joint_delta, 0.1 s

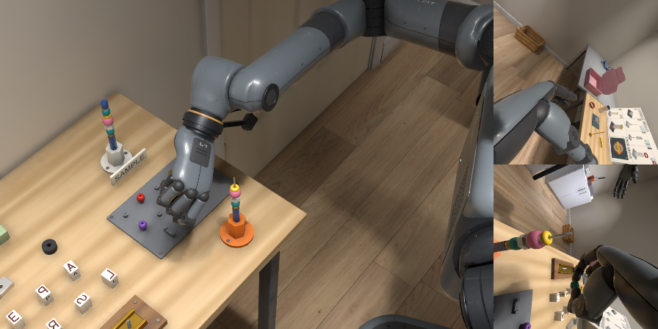R joints 60 45 -56 110 86 -44 -59, 554 92 126, 50 36 -79, -45 89 12, 2, tips 17 32 107, 25 57 109, 6 44 67, -13 42 60. L joints -33 27 98 137 -97 88 -85, 246 505 342, 95 -18 -26, -7 -92 39, 96, tips 17 13 122, 29 -106 123, 6 -107 125, -18 -107 121. Torso joints 531. Base. Camera 227 724 1099, 19 -60 -77, -95 -30 0

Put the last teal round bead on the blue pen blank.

R490577541600523481544498t501504499i500497498m500500498r500501498 L500500500501500500501500 B500500500
